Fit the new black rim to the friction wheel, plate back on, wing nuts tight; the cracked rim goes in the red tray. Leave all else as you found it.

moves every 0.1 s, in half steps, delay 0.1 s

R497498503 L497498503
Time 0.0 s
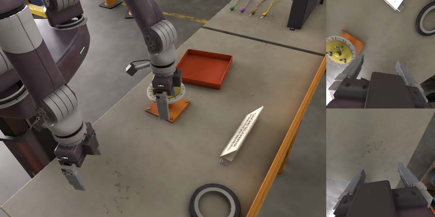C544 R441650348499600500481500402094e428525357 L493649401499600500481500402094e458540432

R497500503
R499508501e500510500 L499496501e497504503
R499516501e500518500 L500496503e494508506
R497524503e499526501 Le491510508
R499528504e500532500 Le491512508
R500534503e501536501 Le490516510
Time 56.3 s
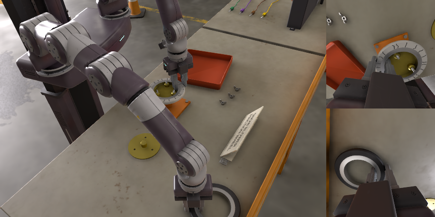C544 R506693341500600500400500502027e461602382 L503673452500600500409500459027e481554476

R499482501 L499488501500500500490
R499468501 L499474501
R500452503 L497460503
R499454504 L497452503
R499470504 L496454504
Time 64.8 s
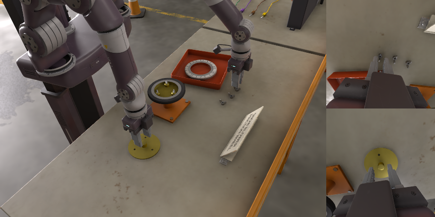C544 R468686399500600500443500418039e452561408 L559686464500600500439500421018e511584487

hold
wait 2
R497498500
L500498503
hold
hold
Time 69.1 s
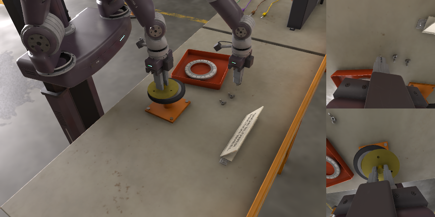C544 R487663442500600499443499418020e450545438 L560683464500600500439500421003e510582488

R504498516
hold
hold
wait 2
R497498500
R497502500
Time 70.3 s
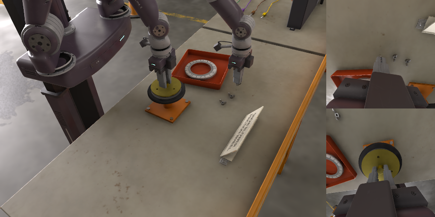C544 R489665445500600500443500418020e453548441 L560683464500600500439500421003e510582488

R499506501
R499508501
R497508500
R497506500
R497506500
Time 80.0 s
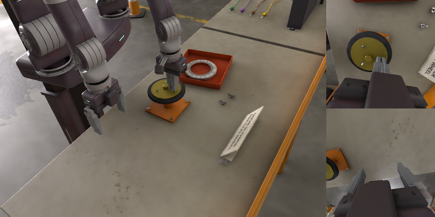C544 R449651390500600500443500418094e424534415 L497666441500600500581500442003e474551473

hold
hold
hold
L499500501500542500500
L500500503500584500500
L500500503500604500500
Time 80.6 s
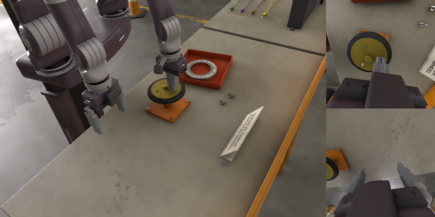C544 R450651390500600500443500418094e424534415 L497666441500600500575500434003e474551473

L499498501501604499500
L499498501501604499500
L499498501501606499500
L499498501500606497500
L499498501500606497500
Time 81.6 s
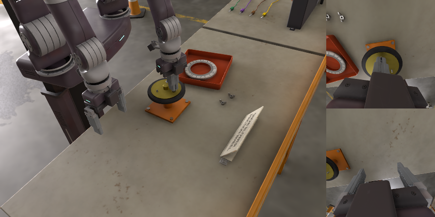C544 R450651390500600500443500418094e424534415 L497666441500600500413500451003e474551474

L499498501499606499500
L499498501499606499500
L497498500499606499500
L497498500499604499500
L497498500499598499500
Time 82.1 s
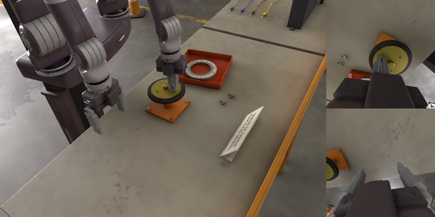C544 R450651390500600500443500418094e424534415 L497666441500600500409500542003e474551474

L497498500499564499500
hold
hold
hold
L497498500500526500500
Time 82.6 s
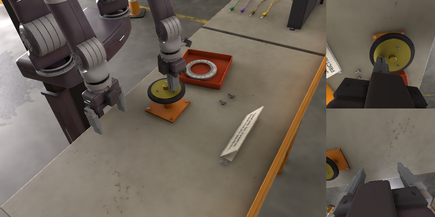C544 R450651390500600500443500418094e424534415 L497666441500600500438500579003e474551474

L497498500501552499500
L497498500501562499500
L497498500501564499500
L497498500500564497500
L496498501500562497500
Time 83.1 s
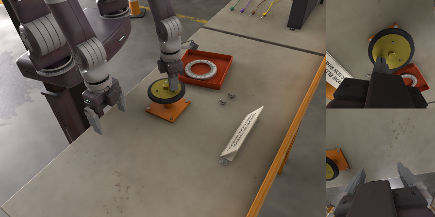C544 R450651390500600500443500418094e424534415 L497666441499600500474500597003e474551474

L496498501499540499500
L496498501499518499500
hold
hold
L496496501501502499515
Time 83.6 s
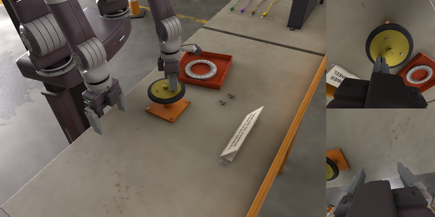C544 R450651390500600500443500418094e424534415 L497666441500600500503500600003e474551474

hold
L499496501
L503494503499500501500
L510478504499490501500
L518464507500478500500
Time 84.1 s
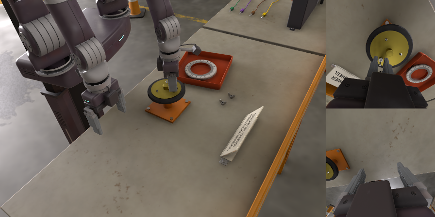C544 R449651390500600500443500418094e424534415 L497665441500600500503500600018e474551474

L538472513500456500500
L556488518500436500500
L566498519500426500500
L568500518500424500500
L566502517500424500500
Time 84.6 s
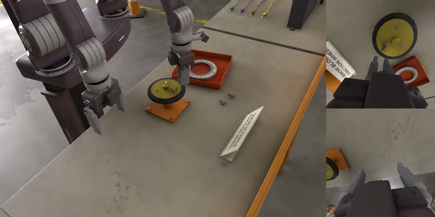C544 R449651390500600500443500418094e424534415 L508661443500600500461500592018e479550478

L565504518499424499500
L562508518500424497500
L559514518501424499500
L556524515500424500500
L554532515499424499500
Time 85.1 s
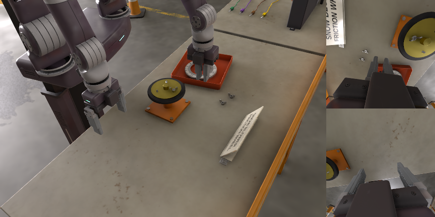C544 R449651390500600500443500418094e424534415 L525663447500600500411500546018e489556480

L551538515499426499500
L549542514499424499500
L549544514499424499500
L548546512500424500500
L548546512500426500500
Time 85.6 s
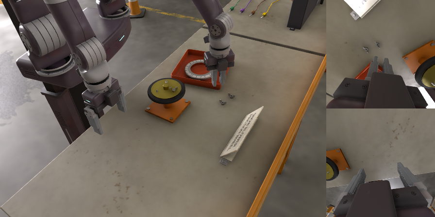C544 R450651390500600500443500418094e424534415 L539673451500600500402500478018e498567480

L548546512499426499500
L544542511500430497500
L537536512500438497500
L521522507499462499500
hold
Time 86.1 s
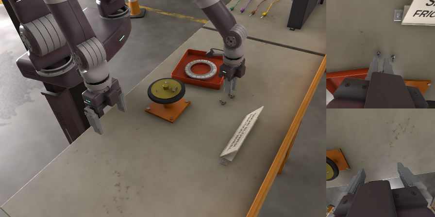C544 R450651390500600500443500418094e424534415 L551685453499600501435500424018e506582481

L500498500
hold
hold
L500506503
L500514503
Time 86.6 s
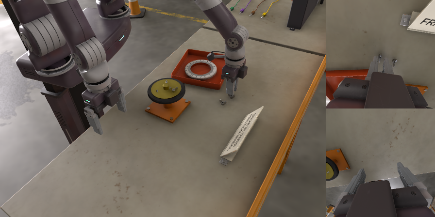C544 R449651390500600500443500418094e424534415 L552686454500600500439500420018e507584481

L500518503
L499516501
L499510501
hold
hold
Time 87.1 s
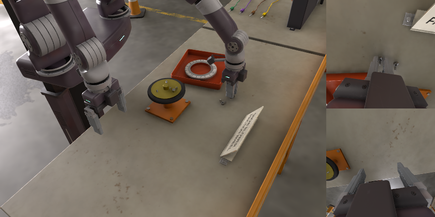C544 R450651390500600500443500418094e424534415 L553690454500600500439500421018e507587481

hold
L499498501500500500482
hold
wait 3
L497498503
hold
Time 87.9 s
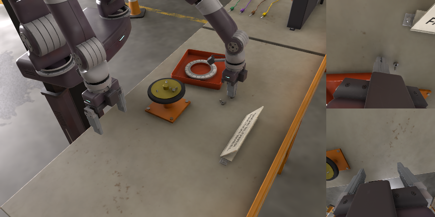C544 R450651390500600500443500418094e424534415 L553690454500600500439500421003e507587481

hold
hold
L499478501
L494454500500498500500
L473436501500488500500
L450430503500478500500
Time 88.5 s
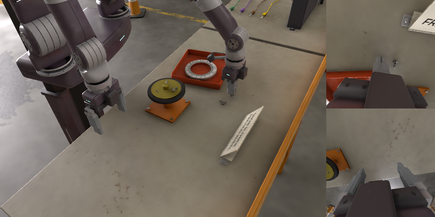C544 R450651390500600500443500418094e424534415 L552686454500600500440500420003e506583481

L431426503500470500500
L422428503501466501500
L418430504500462503500
Re500500500 L417434503500462503500e449418505
L411444503500462503500
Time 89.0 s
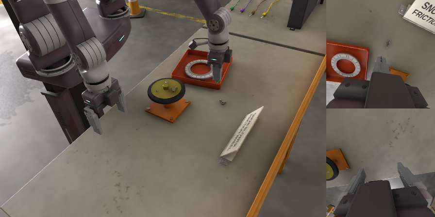C544 R449651390500600500443500418094e424534415 L536668454501600500463500407003e495561483

L404456504500462503500
L397476505500462503500
L392488504500462503500
L392496504499462501500
L397498503499464501500
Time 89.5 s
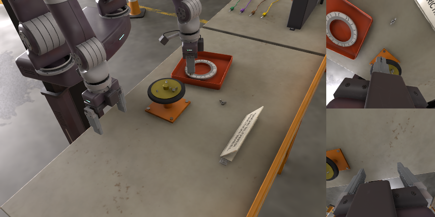C544 R449651390500600500443500418094e424534415 L511658455501600500497500400003e480545484

L412500504500470503500
L433500503500478503500
L463500502500488503500
L484500501
L497500503500498500500
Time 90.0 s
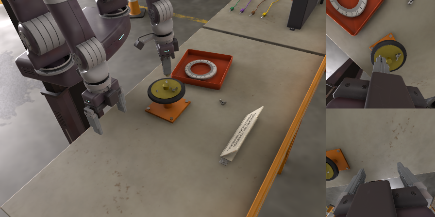C544 R449651390500600500443500418094e424534415 L492658455500600500520500402003e470541484

hold
L499498501
L499500501
L496512501
L493526501
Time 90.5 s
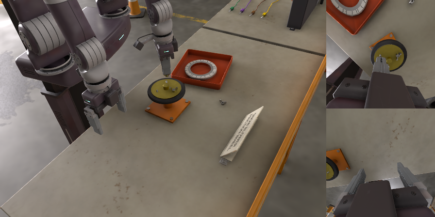C544 R449651390500600500443500418094e424534415 L492659455500600500521500402003e470541483

L494528500
L497524500
L499518501
L497514503
L499510501
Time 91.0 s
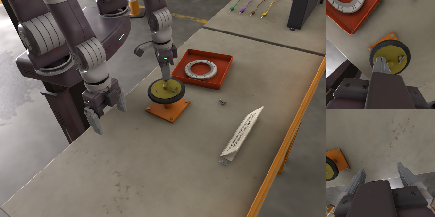C544 R449651390500600500443500418094e424534415 L491665455500600500521500402003e472545480

L499506501500506500500
L499506501500534500500
L499506501500558500500
L499506501500546500500
L499506501500520500500
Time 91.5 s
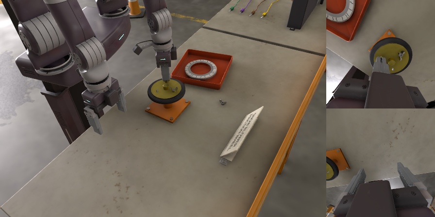C544 R449651390500600500443500418094e424534415 L491665455500600500495500400003e472545480

hold
hold
L499504501500500500521
hold
L500500500
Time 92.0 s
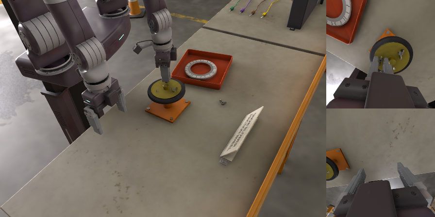C544 R449651390500600500443500418094e424534415 L491666455500600500491500400024e472545480

L500492503500502500510
L498480507
L497470517
L501478541
L503496561
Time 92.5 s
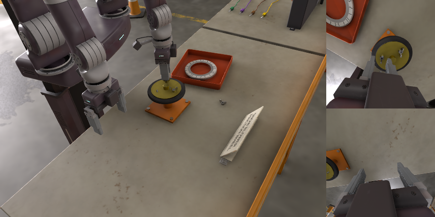C544 R450651390500600500443500418094e424534415 L491662457500600500490500400034e471543482

L504516547
L505526520
L524520499
L540506489
L530500471
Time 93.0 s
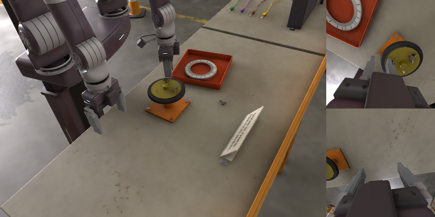C544 R449651390500600500443500418094e424534415 L494666464500600500490500400034e475544484

L505498456
L472498466
L449498485
L439500503
L439500515
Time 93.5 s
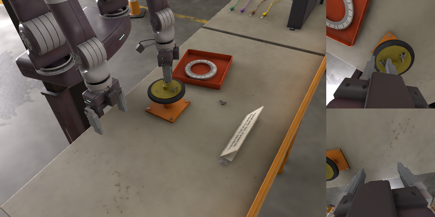C544 R450651390500600500443500418094e424534415 L491666457500600501490501400034e473545481

L463498533
L494498548
L525500540
L548500521
L559500501
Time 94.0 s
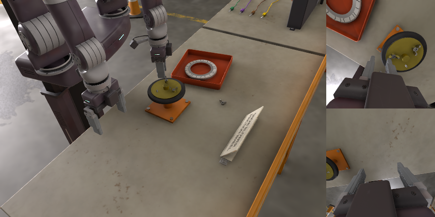C544 R449651390500600500443500418094e424534415 L488666464500600500490500401034e471543484

L557498490
L533498471
L505498453
L474500464
L451500484
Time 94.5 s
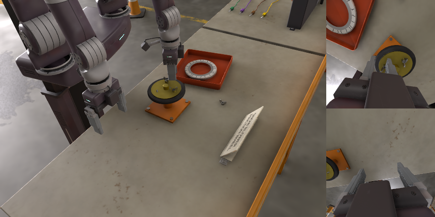C544 R450651391500600500443500418094e424534415 L496666458500600500490500400034e476546482

L439500503
L439500515
L463498533
L492498549
L525500540
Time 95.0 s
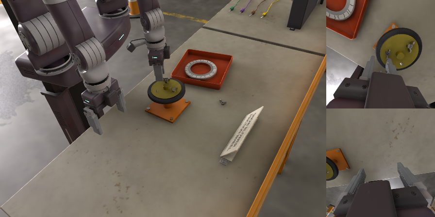C544 R449651390500600500443500418094e424534415 L485666461501600500490500400034e469544481

L548500521
L561498500
L557498490
L533500471
L505500453
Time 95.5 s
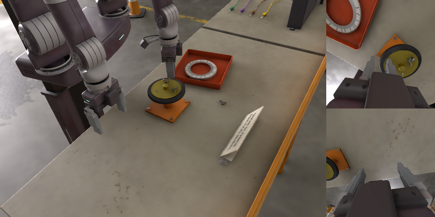C544 R450651390500600500443500418094e424534415 L497666463499600500490500400034e476545484

L474498464
L455498485499498499481
L462498495
L477498497500500500496
L492498494
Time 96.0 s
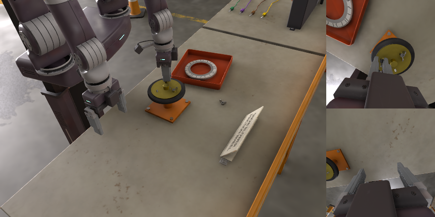C544 R450651390500600500443500418094e424534415 L491666456501600500491500400011e473545480

L497498494
hold
hold
hold
L499498504499500501488
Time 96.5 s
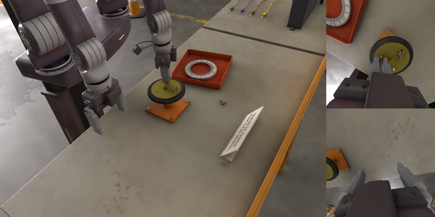C544 R450651390500600500443500418094e424534415 L491666455500600500491500400012e472546479

hold
hold
hold
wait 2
L499498501500540500500
L499498501501582499500
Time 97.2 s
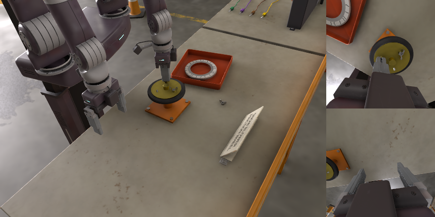C544 R450651390500600500443500418094e424534415 L491666455500600500491500400003e472546480

L499498501501600499500
L499498501501600499500
L499498501500600500500
L499498501500596500500
L499498501500564500500
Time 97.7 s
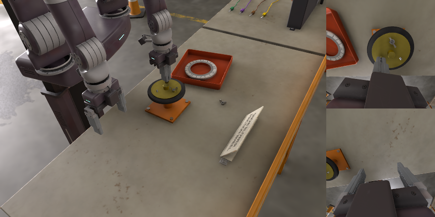C544 R450651390500600500443500418094e424534415 L491666455500600500421500438003e472546480

hold
hold
hold
L499498501499504499515
L499496501
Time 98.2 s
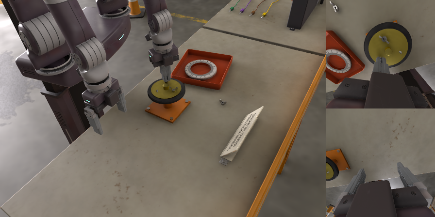C544 R450651390500600500443500418094e424534415 L491666455500600500408500461003e472546479

hold
L499492501
L506478500500498500500
L518464499500496500500
L552472494500488500500
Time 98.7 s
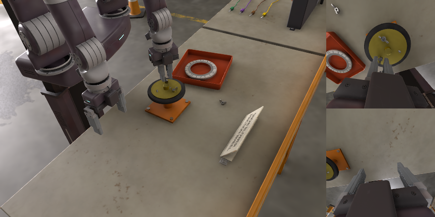C544 R450651390500600500443500418094e424534415 L491664454500600500407500462018e472544481

L585488487500480500500
L604500483500476500500
L609502480500474500500
L608510482501472499500
L602522485501472499500
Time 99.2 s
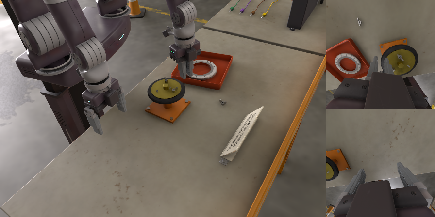C544 R450651390500600500443500418094e424534415 L512661451499600500415499447018e482548481

L589544486500472497500
L579566487499474499500
L569580488499474499500
L562584490499474499500
L548572492499478496500
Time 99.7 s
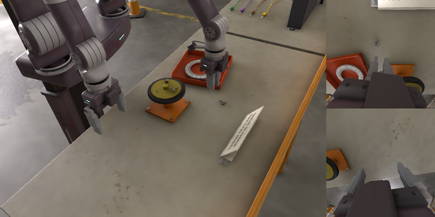C544 R450651390500600500443500418094e424534416 L535674446499600500430499429018e497567477

L537556495499484496500
L518530499
L506510500
L499500501499498499500
hold
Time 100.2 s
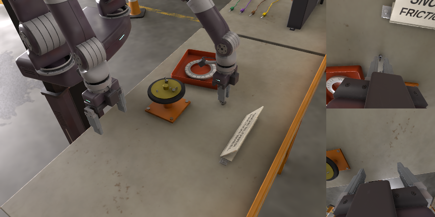C544 R450651390500600500443500418094e424534416 L543686445500600500439500421018e502581476

L499502501
L499508501
L497514503
L496518504
L497518503
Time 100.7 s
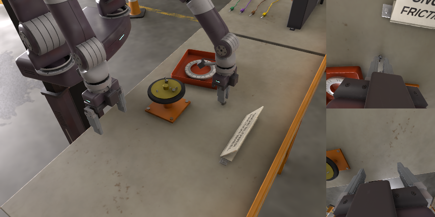C544 R450651390500600500443500418094e424534415 L543688445500600500439500420018e502582475

hold
L500502503
hold
hold
L499498501500500500482
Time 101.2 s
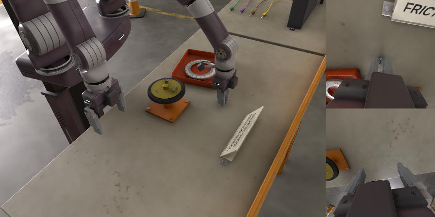C544 R450651390500600500443500418094e424534416 L543690445500600500439500420018e502584475

hold
hold
hold
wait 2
L497476503
L494452503
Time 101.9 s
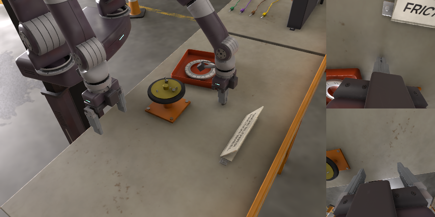C544 R450651390500600500443500418094e424534416 L543690445500600500439500420003e502584475

L477428500500502500500
L458416499501506501500
L443410499501508501500
L436410500501508501500
L425420497501508501500
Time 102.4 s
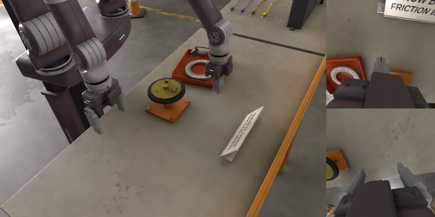C544 R450651390500600500443500418094e424534416 L536672445501600500437500422003e496567477

L414434497501510501500
L402458497500510503500
L393478495500508503500
L388494494500508503500
L388498494501508501500
